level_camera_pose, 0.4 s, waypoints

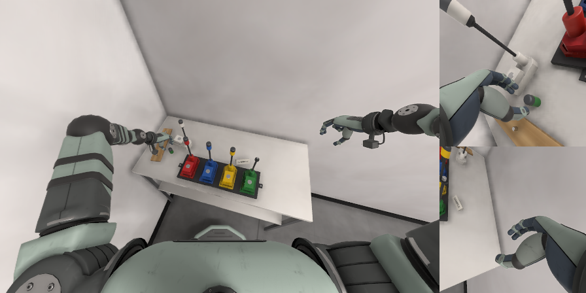R 400 424 324, 0 100 0, -43 0 90, 42, tips 13 12 104, 20 67 105, 5 66 105, -9 34 55. L -294 685 464, 0 100 0, -58 0 -82, 38, tips 13 -14 105, 20 -64 105, 6 -64 106, -8 -34 56. Base. Head 0 56. Camera 1556, 0 83 56, 100 0 0
R600606331500600500457500590042t500500500i500500500m500500500r500500500 L427671366500600500442500418038t500500500i500500500m500500500r500500500 B500500500 E500500

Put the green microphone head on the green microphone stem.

Rt500500499r500500499 L427681366500600500442500418038r500500499
